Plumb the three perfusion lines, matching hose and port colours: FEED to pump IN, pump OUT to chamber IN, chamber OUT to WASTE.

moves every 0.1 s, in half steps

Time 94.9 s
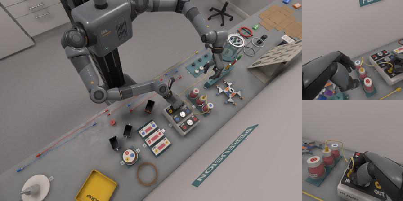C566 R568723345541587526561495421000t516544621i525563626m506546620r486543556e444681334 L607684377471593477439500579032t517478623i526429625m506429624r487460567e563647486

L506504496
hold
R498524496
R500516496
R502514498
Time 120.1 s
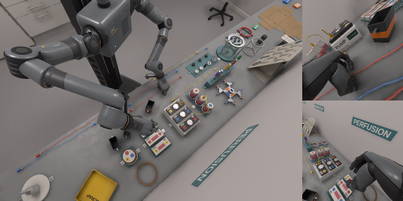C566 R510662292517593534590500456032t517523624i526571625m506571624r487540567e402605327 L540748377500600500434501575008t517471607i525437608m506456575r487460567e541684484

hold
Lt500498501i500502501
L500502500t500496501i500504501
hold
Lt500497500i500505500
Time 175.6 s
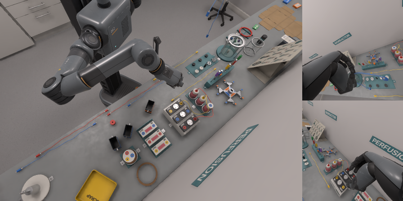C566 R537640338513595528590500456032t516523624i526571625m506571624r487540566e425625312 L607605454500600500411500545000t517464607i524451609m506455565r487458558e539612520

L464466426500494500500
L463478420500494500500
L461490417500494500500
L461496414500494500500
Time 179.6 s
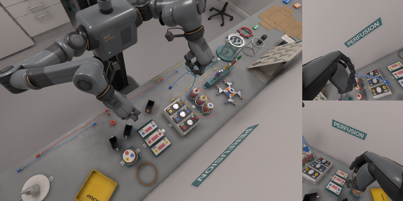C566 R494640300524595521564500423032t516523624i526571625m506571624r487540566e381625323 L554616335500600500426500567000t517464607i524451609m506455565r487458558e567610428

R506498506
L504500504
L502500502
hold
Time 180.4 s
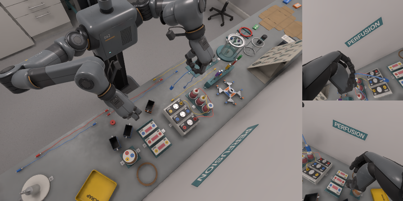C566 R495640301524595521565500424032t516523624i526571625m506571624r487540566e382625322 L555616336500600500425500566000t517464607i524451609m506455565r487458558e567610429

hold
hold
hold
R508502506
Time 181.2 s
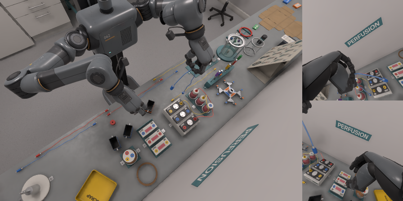C566 R503642308524595521565500424032t516523624i526571625m506571624r487540566e388628318 L555616336500600500425500567000t517464607i524451609m506455565r487458558e567610429

R565518554
R561516552
R549514543
R532510530
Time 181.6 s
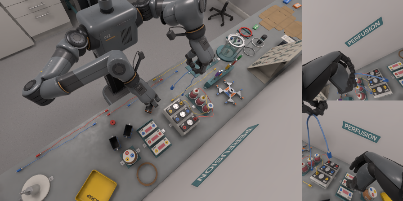C566 R515646318523595521565501424032t516523624i526571625m506571624r487540566e402633313 L555616336500600500425500566000t517464607i524451609m506455565r487458558e567610429

R517506519 L496498498
R508502508
L498500500
hold
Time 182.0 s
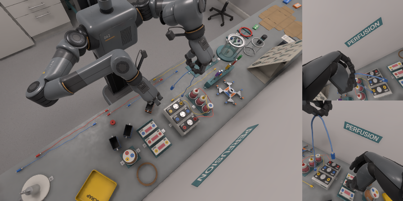C566 R517646320524595521565500424032t516523624i526571625m506571624r487540566e405633312 L555616336500600500425500567000t517464607i524451609m506455565r487458558e567610429

hold
hold
hold
hold
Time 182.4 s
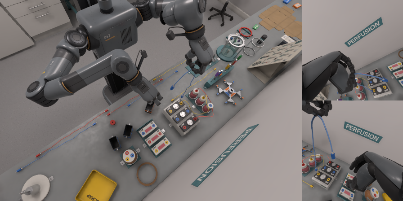C566 R517646320524595521565500424032t516523624i526571625m506571624r487540566e405633312 L555616336500600500425500567000t517464607i524451609m506455565r487458558e567610429

hold
hold
hold
R502500502
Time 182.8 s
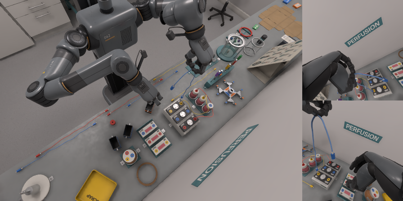C566 R517646320524595521565500424032t516523624i526571625m506571624r487540566e405633312 L555616336500600500425500567000t517464607i524451609m506455565r487458558e567610429

hold
hold
hold
hold
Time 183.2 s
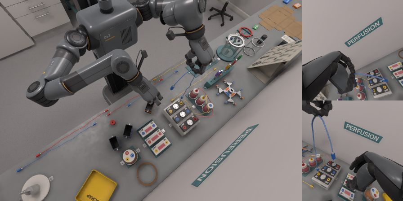C566 R517646320524595521565500424032t516523624i526571625m506571624r487540566e405633312 L555616336500600500425500567000t517464607i524451609m506455565r487458558e567610429

R498498500
hold
hold
hold
R508498500500496502500
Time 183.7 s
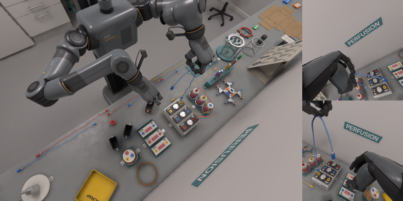C566 R517646320524595521565500424032t516523624i526571625m506571624r487540566e405633312 L555616336500600500425500567000t517464607i524451609m506455565r487458558e567610429

R520494501500490506500
R536488502497480512500
R552482505497474516500
R558482507497470518500 L504500502
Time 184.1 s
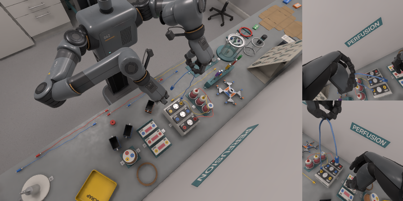C566 R524644320513597522574505433032t516523624i526571625m506571624r487540566e416632310 L555616336500600500425500567000t517464607i524451609m506455565r487458558e567610429

R558482507497470518500
R551484511497474516500
R541488515497480514500 L496498500
R529494522498488508500
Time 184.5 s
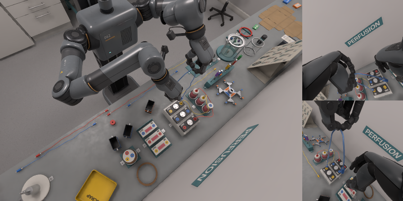C566 R535641322496598521585515449032t516523624i526571625m506571624r487540566e433628312 L555616336500600500425500566000t517464607i524451609m506455565r487458558e567610429

R520502527500494502500e522492505 L498500500
R513504521
R507502514
R504500508
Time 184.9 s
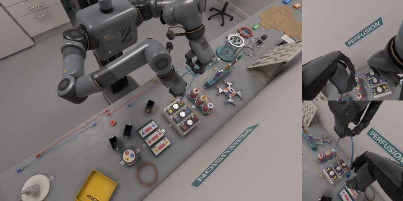C566 R538641327494598521586516452032t516523624i526571625m506571624r487540566e437627313 L555616336500600500425500566000t517464607i524451609m506455565r487458558e567609429

hold
R500500500
hold
Rt500504500i500497500m500498500
R502500502t500506500i500495500m500495500
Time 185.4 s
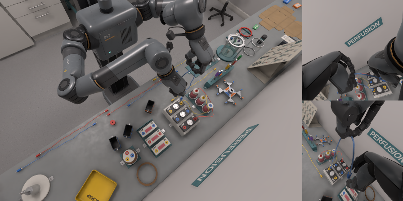C566 R538641327494598521586515452029t516525624i526570625m506570624r487540566e437627313 L555616336500600500425500567000t517464607i524451609m506455565r487458558e567609429

R504502504498500498500
Rt500505500i500495500m500495500
Rt500505500i500495500m500495500
Ri500495500m500495500
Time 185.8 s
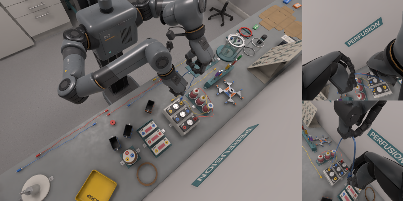C566 R539641328495598520586514452016t516531624i525564625m506564624r487540566e437627313 L555616336500600500425500567000t517464607i524451609m506455565r487458558e567609429

Rt500505500i500495500m500495500
Rt500505500i500495500m500495500
Rt500505500i499495500m500495500
Rt500501500i500498500m500495500
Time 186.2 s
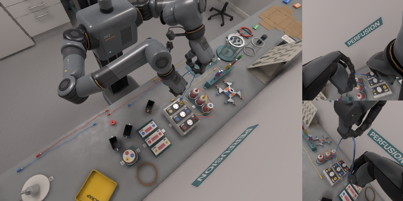C566 R539641328495598520586514452007t516535624i525560625m506558625r487540566e437627313 L555616336500600500425500567000t517464607i524451609m506455565r487458558e567609429

Ri500500499m500495500
Rm500495500
Rt501511497i499494498m500497498
Rt504530487i499483494m500489493r500500498
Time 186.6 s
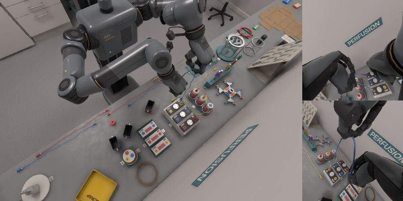C566 R539641328495598520586514452003t516537624i525560625m506552623r487540566e437627313 L555616336500600500425500567000t517464607i524451609m506455565r487458558e567609429

Rt508545474i498474489m500482488r500500497
Rt510546469i498470485m500482487
Rt510543471i497468484m500484489r500500497
Ri497467483r500500497
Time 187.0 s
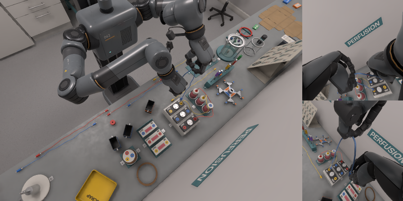C566 R539641328495598520586514452000t514542622i525561625m506548620r487540563e437627313 L555616336500600500425500566000t517464607i524451609m506455565r487458558e567609429

hold
R500498500i497466483r500500497
R498492498500502498500t511542472 L500498498498500504500
R496482496502504496500 L500498498494498508500
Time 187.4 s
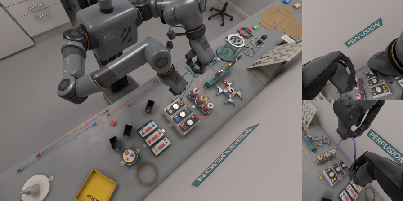C566 R539640327496598520586513451000t514542622i525561626m506547620r487540559e437627313 L555616336498600498425499566000t517464607i524451609m506455565r487458558e567610429

R492464492504510494500m500484489r500501498 L500500498489498511500
R491450485505514490500 L500498498485496517500
R489438481507516488500 L500496498481496523500
R487430481507518486500i497465482r500501499 L498498498478496525500
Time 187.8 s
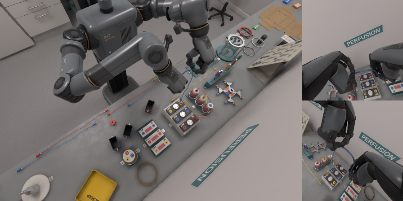C566 R537628324506597525581510442000t515542622i525561626m506547620r487541558e435624313 L554616334484598486424497565000t517463607i524451609m506455565r487458558e569613433

R487426481507520486500 L498500496478494527500
R487428481507520486500 L500498496478494527500
R493428486509520487500e492472506 L500498494478496527500
R499428490509520487500 L498500494478496527500
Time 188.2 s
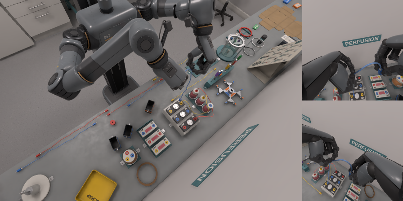C566 R536612320520594528572505430000t515542622i525561626m506547620r487542557e433619313 L553615333465589469422491562000t517464607i524451609m506455565r487458558e572618438

R504434496507518486500 L496500494482494525500
R508444500505514488500 L498498492487494523500
R508460500502510492500 L498498494493498518500
R504476500502508496500 L498500494497498510500
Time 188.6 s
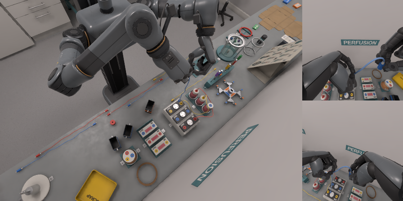C566 R538601320530591529565503424000t515542622i525561626m506547620r487542557e435614315 L553614331453579461422484561000t517464607i524451609m506455565r487458558e574623441

R502490500
R500498500500500498500 L498500498
Rt512543472i497464481r500501499
hold
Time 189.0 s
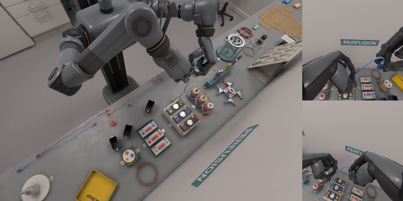C566 R538601320531591529564503423000t515542622i525561626m506547620r486543557e435613315 L552614330453579461422484561000t517464607i524451609m506455565r487458558e574623440

hold
hold
Lt501497499i500503498m500500501
Lt500505501i501492500m500501504r500501503
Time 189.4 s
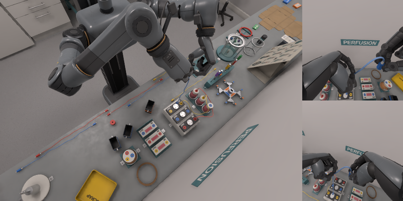C566 R538601320531591529564503423000t515542622i525561626m506547620r486543556e435613315 L553614330453579461422484561000t517464607i524451609m506455565r487458558e574623440

Lt500514501i502480501m500502508r500502507
Lt500518500i502475501m500501508r500502507
Lm500500506r500500506
Rt512543472i497463480m500484490 Lr500500503
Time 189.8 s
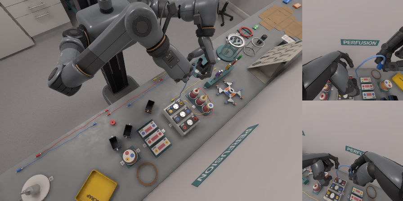C566 R538601320531591529564502423000t515542622i525561626m506547620r486543556e435613315 L552614331453579461422484561023t517480608i526426609m506457574r487460566e574623440

Lt500503500
hold
Rm500484489
L502498502
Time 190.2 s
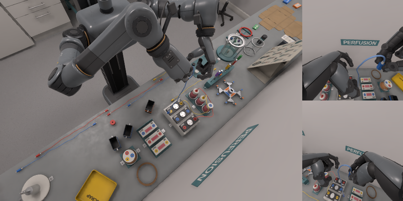C566 R538601320531591529564503423000t515541623i525560626m506545621r486543556e435613315 L553614331453579461422484561025t517482608i527425609m506457575r487460567e574623440

L509494511
L525488524
R500498502 L540482534
L555478547e501490544
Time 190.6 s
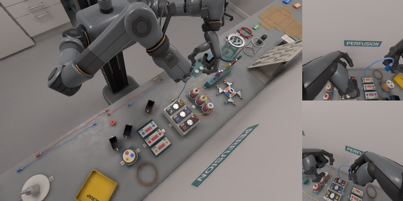C566 R538600320531591529564503423000t516541623i525560626m506545621r486543556e435613315 L559612336453579461422484561025t517482608i527425609m506457575r487460567e574622444

L553478547
L538482534
L521490519
Rt512544471i497463479 L506496504500500500500
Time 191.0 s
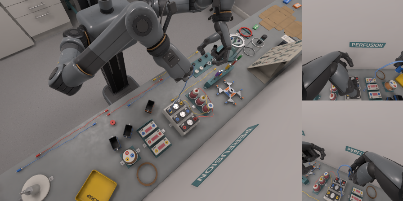C566 R538600321531591529564502423000t516541623i525560626m506545621r486543556e435614316 L567608343453579460422484561025t517482608i527425609m506457575r487460567e574621451

L500500498
hold
hold
hold
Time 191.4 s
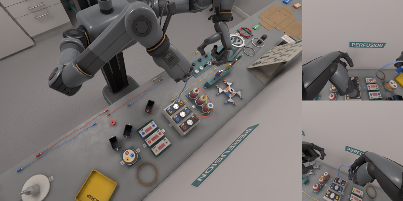C566 R538600320531591529564503423000t516541623i525560626m506545620r486543556e435614316 L567608343453579460422484561025t517482608i527425609m506457575r487460567e574621451

hold
L500498502
hold
hold
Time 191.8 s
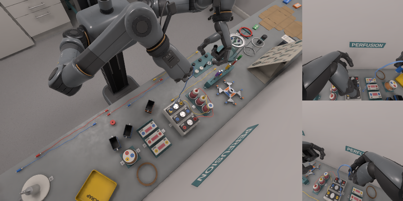C566 R538600320531591529564503423000t516541623i525560626m506545620r486543556e435614316 L567608343453579461422484561025t517482608i527425609m506457575r487460567e574621451

hold
hold
hold
Lt500501502i500498503m500500502
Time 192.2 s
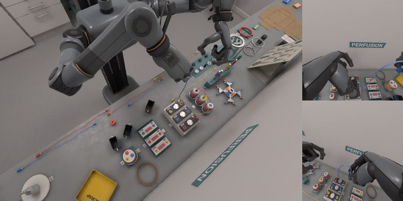C566 R538600320531591529564503423000t516541623i525560626m506545620r486543556e435614316 L567608343453579461422484561025t517482608i527425609m506457575r487460567e574621451

Lt500506509i501491511m500497516
Lt499517515i502479515m500484536
Rt512544472i497462478 Lt500525512i502474510m500453545
Lt500523506i502483504m500442533
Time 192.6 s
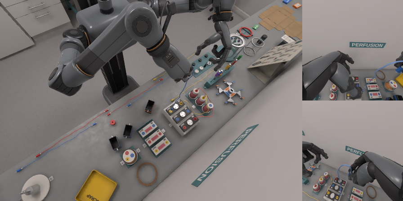C566 R538600320531591529564503423000t516541623i525560626m506545620r486543556e435614316 L567608343453579460422484561072t517502623i529399625m506429619r487460567e574621451

Li501492499m500454514
Rm500486490 Lt500507499i500497499m500476501
Rt512543471m500487490
Ri497461478
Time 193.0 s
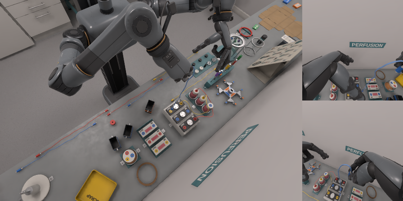C566 R538600320531591529564503423000t517541623i525561626m506542619r486543556e435614316 L567608343453579461422484561096t517513622i529396624m506394625r487460567e574621451

Rt512543472
Rt511543472
Rt510542473i497460477m500494495 Lt500499500i500501500m500501500
Rt509541474m500496498 L498506500t500494502i499506501m500507500
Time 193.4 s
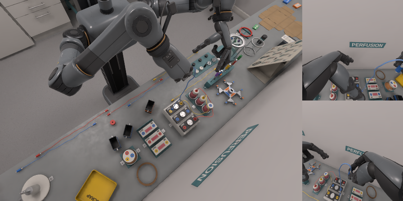C566 R538600320531591529564503423000t518542623i525562626m506535614r486543556e435614316 L567608343453579460422484561096t517512622i529398625m506394624r487460567e574621451

L498516502500502500500t500489501i499511500m500512500
L496532504500504496500t500485501i499509499m500512500
L494548504502504494500t500487500m500512500
L492562506502504494500t500488500i499506499m500512500
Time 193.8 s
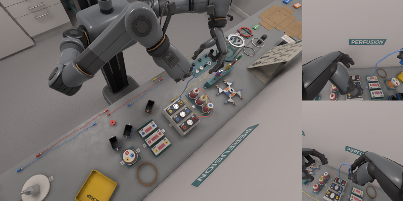C566 R538600320531591529564503423000t518542623i525562626m506535615r486543556e435614316 L566617343454581462423486562071t517496623i528409625m506409624r487460567e575624454

L492572506502506492500t500488500i499511500m500512500
L492578506504506492500t500487500i499513500m500512500
L492578506504506492500t500489500i499512500m500512500
L492578506502506492500t500490500i499510500m500510500
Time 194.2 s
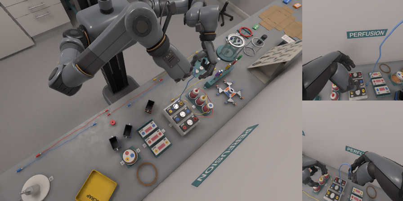C566 R538600320531591529564503423000t518542623i525562626m506535615r486543556e435614316 L564634345458584466425489566042t517482624i526424625m506424625r487460567e575629460

L492576506502506492500t500494499i500504499m500504499r500500499
Rt508541475i497459476 L492576506502506492500t500503500i500501500m500501500r500499500e499516524
L492578502502506492500t500499500i500502500m500501500r500499500e499516518
L496578498504506492500t501487497i499507499m500507498r500500499e500518506
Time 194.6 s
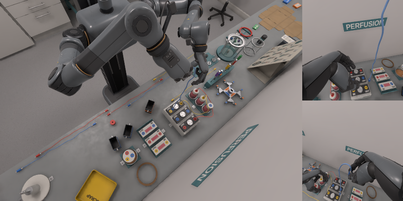C566 R538600320531591529564502423000t518542623i525562626m506535615r486543556e435613315 L563651345462587470428492569036t517480623i526428624m506428624r487459566e575633465

L500578496504506492500t500500501i500500501m500500501r500501500
L502576492502506492500t500496500i500502500m500502500
L503576490502506492500t499505501i500498500m500498501r500500501
L500578492502506492500
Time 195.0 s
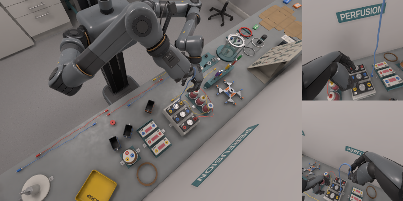C566 R538600320531591529564503423000t518542623i525562626m506535615r486543556e435614316 L564669344466590474431495572030t517476623i526430624m506430624r487460567e575639464

L500578494503506490500t500502500i500499500
L498578498503504490500
L494576502502504492500
L487574509502506492500
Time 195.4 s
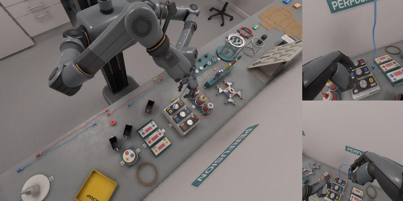C566 R538600320531591529564503423000t518542623i525562626m506535615r486543556e435614316 L563686344471593477433498574032t517477623i526429624m506429624r487460567e575647464

L481570517502506492500
L477562523502504494500e495516516
L476552525502504494500
L483538521
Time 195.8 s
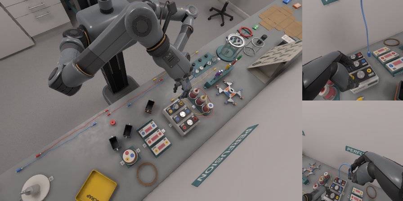C566 R538600320531591529564502423000t518542623i525562626m506535615r486543556e435613316 L559699348475595480436500577032t517477623i526429624m506429624r487460567e574651467

L487524515500502498500
L493512510
L498504504
hold
hold
